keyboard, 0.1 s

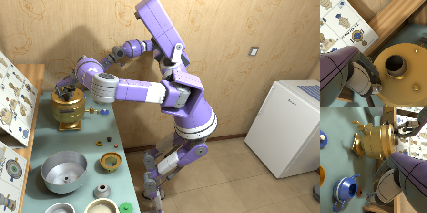R -320 708 1292, -64 76 13, -20 1 -98, 14, tips 15 26 124, 15 67 125, 6 44 75, -10 41 66. L -379 665 960, 0 100 -1, 99 0 10, 17, tips 16 -30 124, 24 -62 125, 5 -62 125, -10 -43 56. Base. Camera 909, 9 56 83, 99 -16 0

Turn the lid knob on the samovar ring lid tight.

L> x13 thumb 0 6 2 index 1 -4 1 middle 0 -3 1
